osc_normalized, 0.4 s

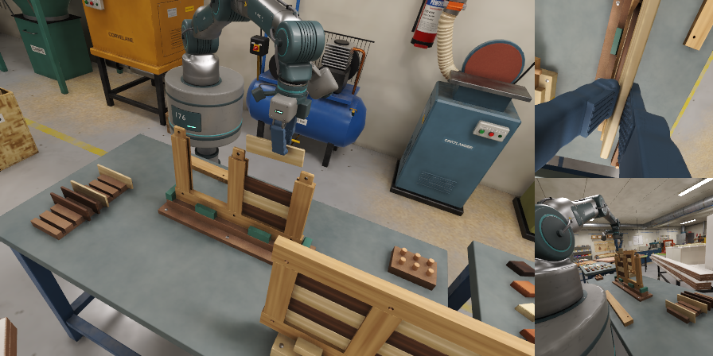R 528 546 1126, -1 0 -100, -100 4 1, 7. Base. Camera 1137 716 1535, -74 -24 -63, -39 92 10

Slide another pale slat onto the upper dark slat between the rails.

[-0.001, -0.006, -0.054, 0.000, 0.000, 0.000, 1.00, 0.000, 0.000, 0.000]
